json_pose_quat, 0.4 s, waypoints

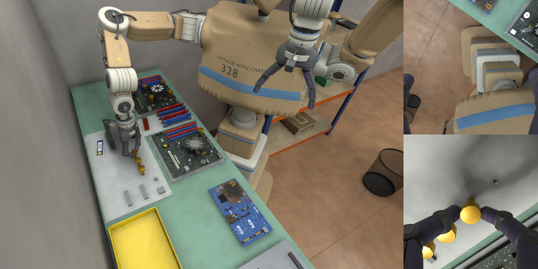R 435 -290 38, 0 0 -100, -98 -17 0, 19, tips 0 -18 145, 0 17 146. L 279 153 352, 0 0 -100, 0 -100 0, 126, tips 0 75 146, 0 -74 147. Base. Camera 846 180 719, -64 -30 -71, -45 89 3
{"right": {"position": [0.435, -0.290, 0.038], "rotation": [0.002, -0.766, 0.643, 0.000], "gripper": 0.019, "thumb": [0.000, -0.018, 0.145], "index": [0.000, 0.017, 0.146]}, "left": {"position": [0.279, 0.153, 0.352], "rotation": [0.001, -1.000, 0.000, 0.001], "gripper": 0.126, "thumb": [0.000, 0.075, 0.146], "index": [0.000, -0.074, 0.147]}, "base": [0.000, 0.000, 0.000]}

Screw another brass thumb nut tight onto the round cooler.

{"right": {"position": [0.426, -0.281, 0.072], "rotation": [0.002, -0.827, 0.562, -0.002], "gripper": 0.004, "thumb": [0.000, -0.007, 0.141], "index": [0.000, 0.000, 0.138]}}
